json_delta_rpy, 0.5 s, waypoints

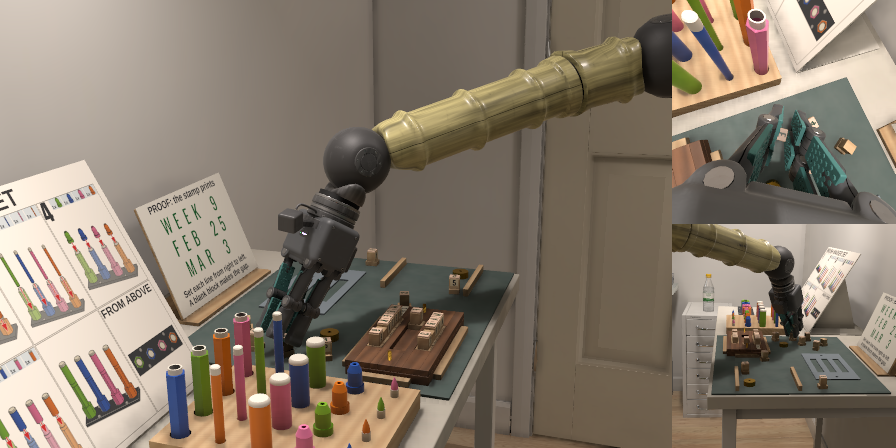R 672 270 824, -4 52 -86, 100 6 -1, 14. Camera -220 688 1236, 84 -47 -27, -49 -87 -3

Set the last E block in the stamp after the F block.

{"arm": {"position": {"x": 0.2, "y": -0.2, "z": 17.0}, "rotation": {"roll": 0.0, "pitch": 0.0, "yaw": -0.3}, "grip": 0.10}}
